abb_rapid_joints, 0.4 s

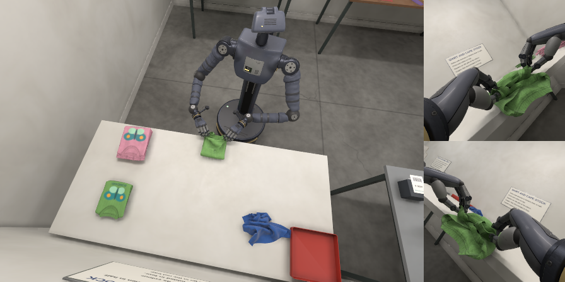R joints 13 32 -23 88 124 -30 -87, 582 -134 40, 50 61 -62, 44 44 79, 0, tips 16 43 122, 21 57 125, 4 56 124, -12 52 122, -27 54 110. L joints 34 30 -77 103 -54 -48 101, 554 -1 40, 72 -31 -62, -59 19 -79, 2, tips 16 -42 122, 21 -59 125, 4 -59 124, -13 -55 122, -27 -58 110. Torso joints 650. Base. Camera 1149 144 1298, -38 -16 -91, -40 92 1
T_ROB_R: MoveAbsJ [13.4,32.4,-23.1,88.3,124.0,-30.3,-86.8], vmax, fine, tool0;
T_ROB_R: g_MoveTo 0.0;
T_ROB_R: Set_thumb [16.1,42.8,122.0];
T_ROB_R: Set_index [21.2,57.1,125.0];
T_ROB_R: Set_middle [3.8,56.5,124.1];
T_ROB_R: Set_ring [-12.3,52.1,121.6];
T_ROB_R: Set_little [-27.2,54.1,109.6];
T_ROB_L: MoveAbsJ [33.9,30.4,-76.7,102.9,-54.2,-48.4,100.7], vmax, fine, tool0;
T_ROB_L: g_MoveTo 1.6;
T_ROB_L: Set_thumb [15.8,-42.2,121.8];
T_ROB_L: Set_index [20.9,-58.7,124.5];
T_ROB_L: Set_middle [3.6,-58.9,124.3];
T_ROB_L: Set_ring [-12.6,-55.2,121.6];
T_ROB_L: Set_little [-27.3,-57.5,109.6];
Set_torso [649.7];
Set_base [0.0,0.0,0.0];

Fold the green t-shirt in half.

T_ROB_R: MoveAbsJ [13.0,32.2,-22.8,88.4,124.2,-30.6,-87.2], vmax, fine, tool0;
T_ROB_R: Set_thumb [16.2,49.3,120.0];
T_ROB_R: Set_index [20.4,50.1,122.5];
T_ROB_R: Set_middle [3.8,54.5,124.1];
T_ROB_R: Set_little [-27.1,54.1,109.6];
T_ROB_L: MoveAbsJ [33.2,30.5,-76.7,103.2,-55.0,-48.7,101.0], vmax, fine, tool0;
T_ROB_L: g_MoveTo 0.0;
T_ROB_L: Set_thumb [16.2,-47.4,119.8];
T_ROB_L: Set_index [20.5,-52.9,122.5];
T_ROB_L: Set_middle [3.7,-57.3,123.7];
T_ROB_L: Set_ring [-12.6,-55.1,121.6];
T_ROB_L: Set_little [-27.2,-58.1,109.6];
Set_base [-0.1,0.0,0.0];
